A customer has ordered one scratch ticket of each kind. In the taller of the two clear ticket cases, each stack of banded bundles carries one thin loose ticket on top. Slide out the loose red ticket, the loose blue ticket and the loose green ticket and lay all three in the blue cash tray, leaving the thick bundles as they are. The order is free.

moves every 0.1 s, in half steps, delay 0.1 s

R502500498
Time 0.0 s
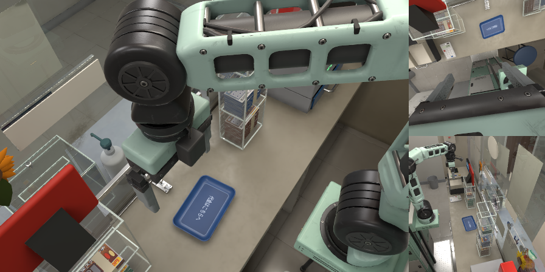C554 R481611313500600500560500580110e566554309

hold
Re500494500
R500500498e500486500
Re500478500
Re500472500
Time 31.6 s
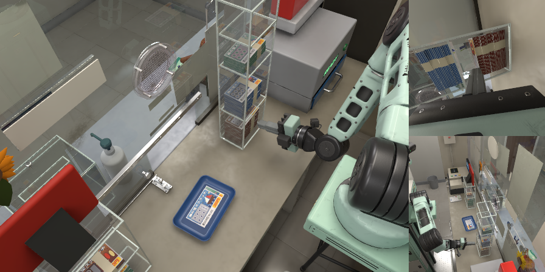C554 R528712419423527558521596484000e602618401

R449500544
R446500537
R451502532
R459504527
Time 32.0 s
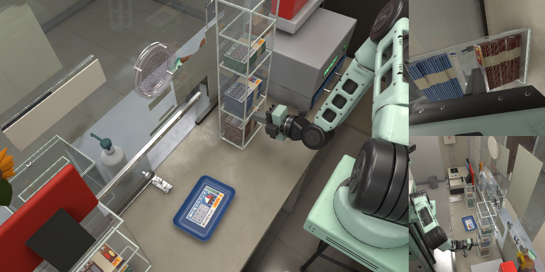C554 R518713428423526558521597485000e595619404

R476502515
hold
hold
R500498496
hold
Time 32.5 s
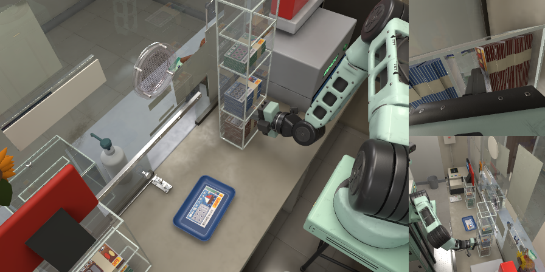C554 R515714430423526558521597485000e593620405

hold
hold
R500498496
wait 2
R500498496
R500502496
R500504496
R500506498
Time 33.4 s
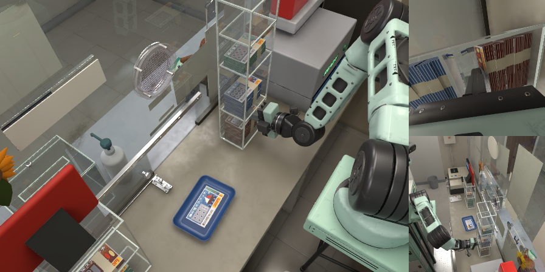C554 R515714430423526558521597484000e592620405

R500506498
R500498498
hold
hold
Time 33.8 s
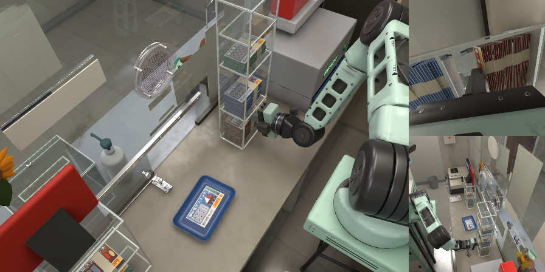C554 R515714430423526558521597485000e592621405

R500498496
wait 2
R502498496
R505500493
R511500489
R518500484
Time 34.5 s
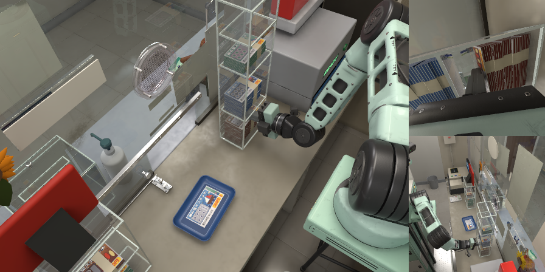C554 R516715430423526558521597485000e593621405

R522500481
R522500483
R515500488
hold
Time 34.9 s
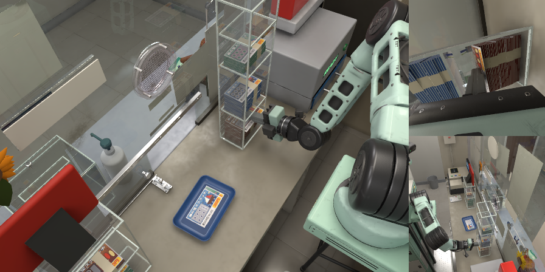C554 R520715427423526558521597485000e596621404

hold
hold
R505488491
R514478484500500502500
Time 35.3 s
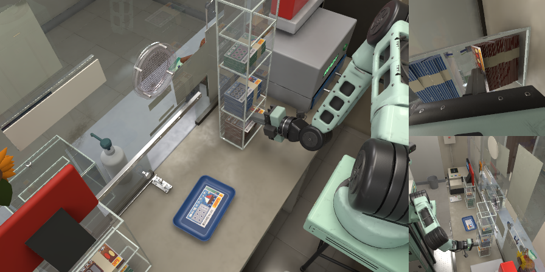C554 R520714426423526558521597484000e596620404

R535476472505498507500
R550486462512498515516
R544502466517498520500
R526516479517498524500
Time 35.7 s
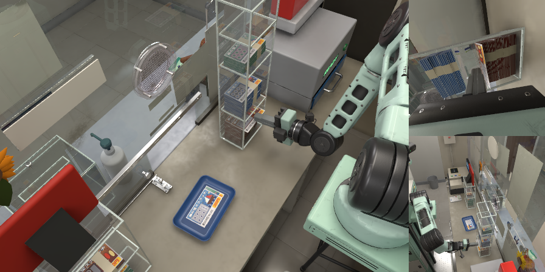C554 R528712420421516559513599491000e604624401

R509524491517498522500
R500522496512500519500
R487514506507500511500
R476504515
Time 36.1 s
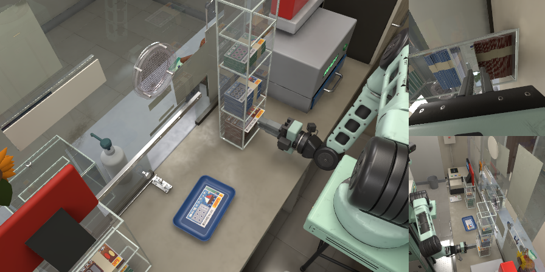C554 R529716420419501559501600499016e606635399

R474500517
R479498513
R489498505
R494498501
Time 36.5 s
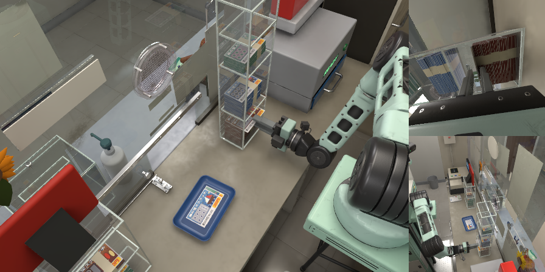C554 R524716423419500559500600500016e603638400

hold
R500498498500500500484
hold
hold
hold
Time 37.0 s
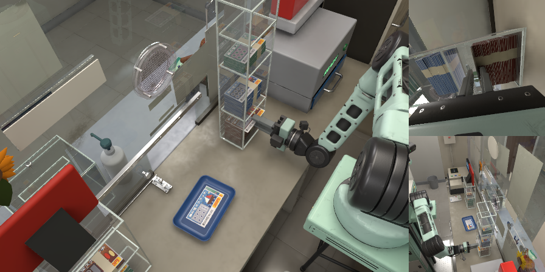C554 R524716423419501559500600499004e603638400

hold
hold
R529494474
R559492453
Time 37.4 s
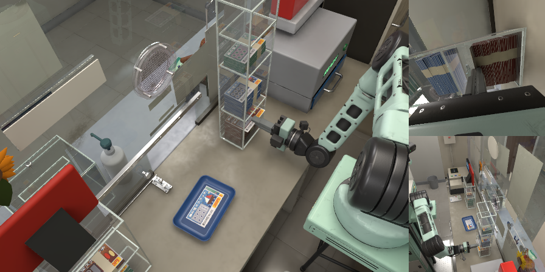C554 R525716422419500559500600499000e604637400

R579492438
R573494437500500498500
R534498427493498489500
R486504419485496480500e502480502
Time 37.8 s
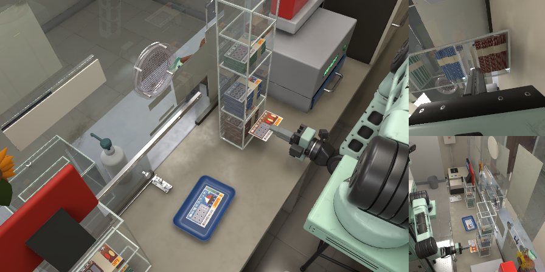C554 R538715410419504559503600498000e612635396

R452508415483496474500
R439508415483496472500
R434508417483496474500
R430508418483496476500
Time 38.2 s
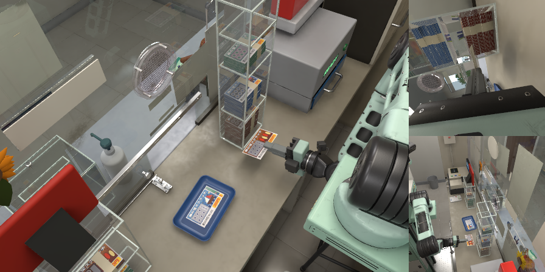C554 R528717394421525555521597486000e607633399

R426510422485498480500
R424508424486498482500
R423508427488498481500
R421510427488496481500
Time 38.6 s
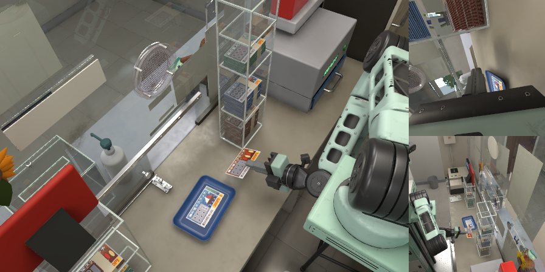C554 R513719379424541551534591477000e594640403

R421512429488496483500
R421514431488496483500
R421516431490496483500
R421518431490496483500
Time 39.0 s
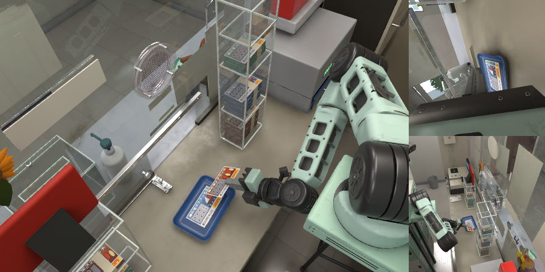C554 R497722366429554545545584471000e576651404

R425520430490496481500
R428520434490494483500
R452512455493496489500
R481504480
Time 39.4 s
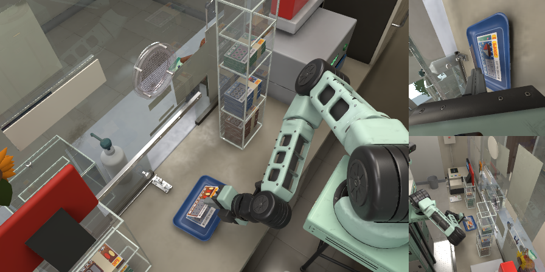C554 R484726354434564539555577467000e559659402

hold
hold
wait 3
R500498500
hold
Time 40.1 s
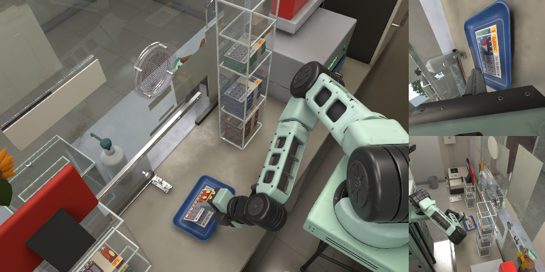C554 R483726354434564539555577467000e559659402

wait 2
R502512500
R502522500
R502524498
R500516496500500500535
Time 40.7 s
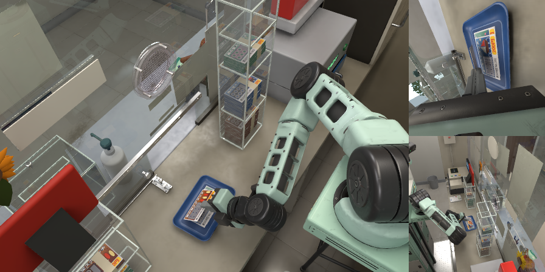C554 R483729354434564539555577467000e559661401

hold
hold
hold
hold
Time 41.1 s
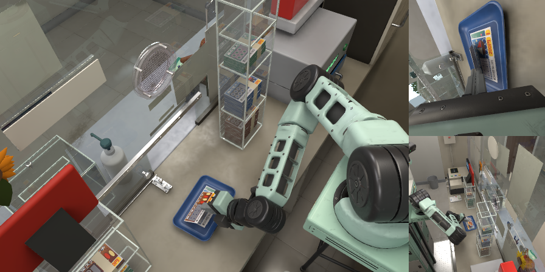C554 R483731354434564539555577467017e559661401

hold
hold
hold
R502500498e490496501
Re472484503
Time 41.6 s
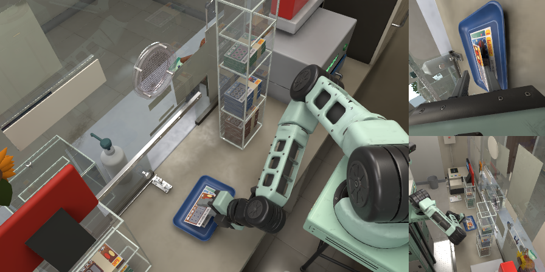C554 R483731354434564539555577467035e559661401

Re457472507
R500498496e452470506
R509498493e470486500
R521496487502504500500e492506497
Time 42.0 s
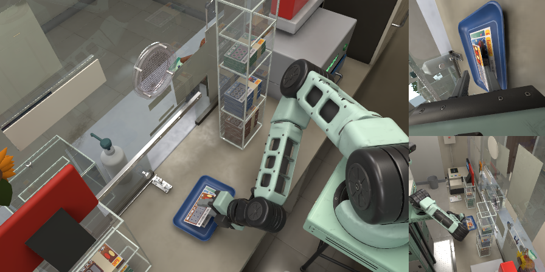C554 R484731354434564539555577467035e551656402

R534480482502510502500
R542462479504514503500e499522490
R549446488509514511500e499516494
R547444508515512520500
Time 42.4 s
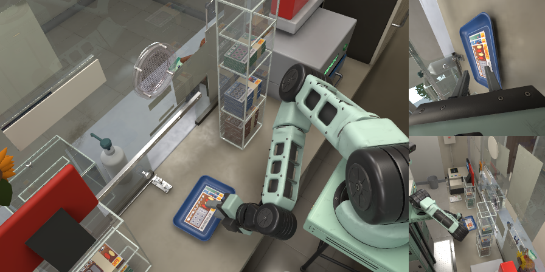C554 R490726351436562544551578465035e552659401

R542450527519510526500e539508503
R537456538522506530540e563506503
R536456544524502529540e587502504
R538452548524502529540e605496503
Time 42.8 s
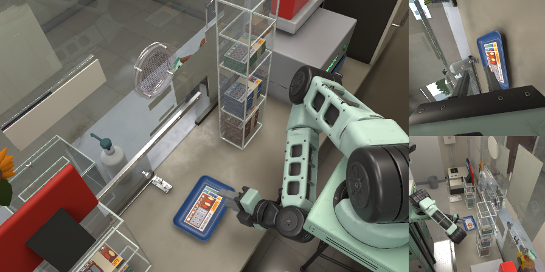C554 R499716356429544555535590473035e558660401

R538444550524502529540e615486500
R538436552524502531540e623476497
R539428554524500529535e626464489
R538430552521500528500e617458486
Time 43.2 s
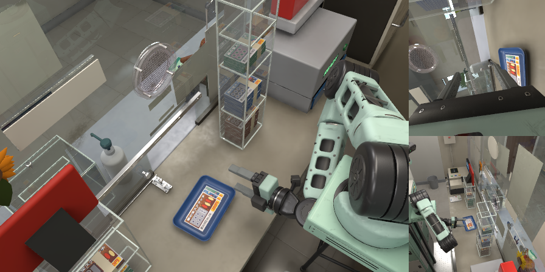C554 R507703368423517561513599490075e586656401

R526452533514500518500e575468489
R512480513
hold
hold
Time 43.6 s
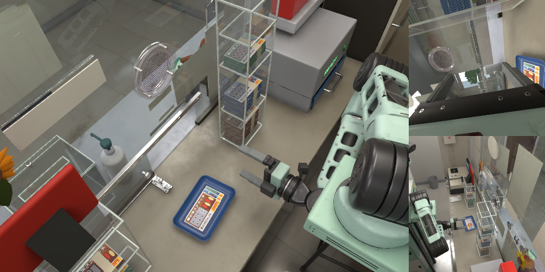C554 R510697373422507562505600496110e596652399

hold
R500498498
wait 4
R498500496
hold
hold
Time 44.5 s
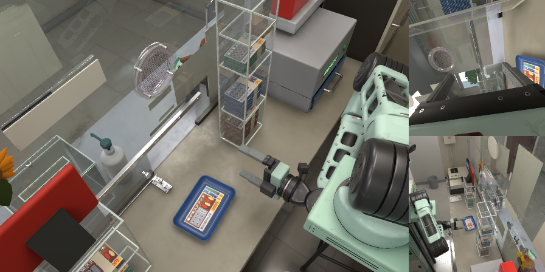C554 R510697373422507562505600496110e595652399

hold
hold
hold
R500498498
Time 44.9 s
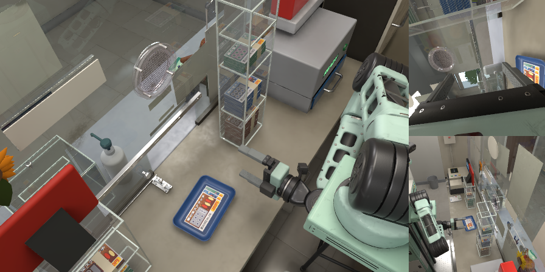C554 R510697373422507562505600496110e595652399

hold
hold
hold
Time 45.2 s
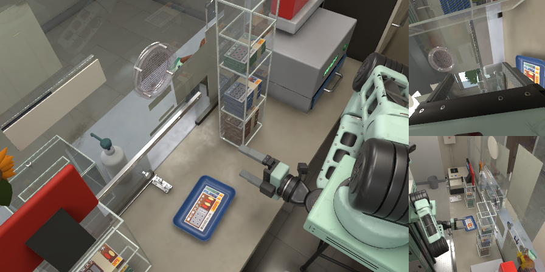C554 R510697373422507562505600496110e595652399

hold
hold
hold
hold
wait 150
done
